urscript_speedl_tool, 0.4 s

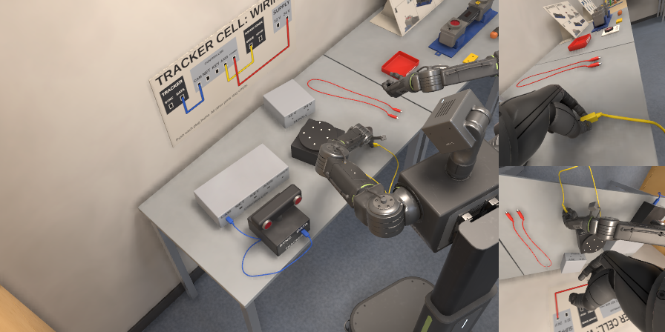R 348 1316 1333, -32 18 93, -54 77 -33, 15, tips 13 20 104, 13 58 105, 5 36 62, -9 34 56, -18 32 50. L 312 1645 1314, 28 96 -3, -8 -1 -100, 0, tips 13 -30 104, 14 -46 106, 5 -36 58, -8 -34 51, -17 -33 46. Base. Camera 1663, -9 79 60, 99 11 0

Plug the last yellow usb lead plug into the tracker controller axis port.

speedl(in_tool([0.050, 0.145, -0.101, -0.27, -0.39, -0.27]), a=5) # right
rq_move(207) # right
set_thumb([0.000, 0.000, 0.000]) # right
set_index([0.000, 0.000, 0.000]) # right
set_middle([0.000, 0.000, 0.000]) # right
set_ring([0.000, 0.000, 0.000]) # right
set_little([0.000, 0.000, 0.000]) # right
speedl(in_tool([-0.024, 0.009, -0.186, -0.04, -0.14, 0.11]), a=5) # left
rq_move(254) # left
set_thumb([0.003, 0.011, 0.005]) # left
set_index([-0.002, -0.011, 0.006]) # left
set_middle([0.000, 0.000, -0.004]) # left
set_ring([0.000, 0.000, -0.005]) # left
set_little([-0.002, -0.003, -0.007]) # left
set_base([0.000, 0.000, 0.000])
